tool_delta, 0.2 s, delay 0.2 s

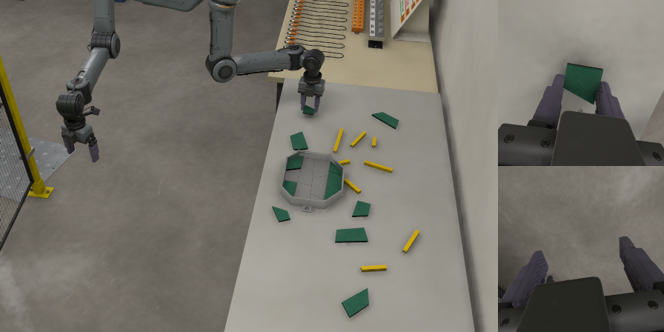R -571 1242 1478, 0 100 0, -91 0 42, 94. L 247 1262 1792, 1 100 0, -96 1 29, 43. Base. Camera 1301, 0 66 75, 100 -1 0

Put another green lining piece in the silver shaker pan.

R500499500 L568427469500500497490
